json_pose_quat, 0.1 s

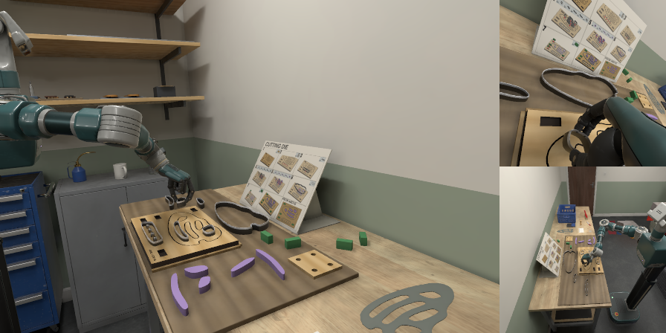R 536 -129 95, 1 0 -100, 85 -52 1, 25, tips 15 25 124, 24 64 125, 7 66 125, -10 42 56, -22 42 51. Base. Camera 252 -1223 416, 46 87 -19, 88 -47 -5
{"arm": {"position": [0.536, -0.129, 0.095], "rotation": [0.002, 0.873, 0.488, 0.003], "gripper": 0.025, "thumb": [0.015, 0.025, 0.124], "index": [0.024, 0.064, 0.125], "middle": [0.007, 0.066, 0.125], "ring": [-0.010, 0.042, 0.056], "little": [-0.022, 0.042, 0.051]}, "base": [0.000, 0.000, 0.000]}

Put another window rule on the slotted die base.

{"arm": {"position": [0.523, -0.166, 0.080], "rotation": [0.002, 0.874, 0.486, 0.001], "gripper": 0.010, "thumb": [0.018, 0.048, 0.117], "index": [0.022, 0.053, 0.121], "middle": [0.006, 0.055, 0.121], "ring": [-0.011, 0.042, 0.057]}}
